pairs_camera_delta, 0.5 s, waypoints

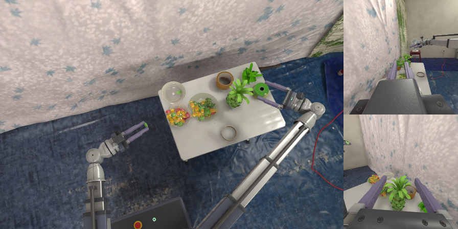R 431 -113 1290, -85 -41 33, 50 -81 30, 80. L -119 52 1184, 83 -52 19, 55 79 -28, 20. Camera 1457, 0 -34 -94

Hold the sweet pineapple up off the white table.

R: position x=-1 y=+39 z=+110 | L: position x=-1 y=+40 z=+110 grip=-6
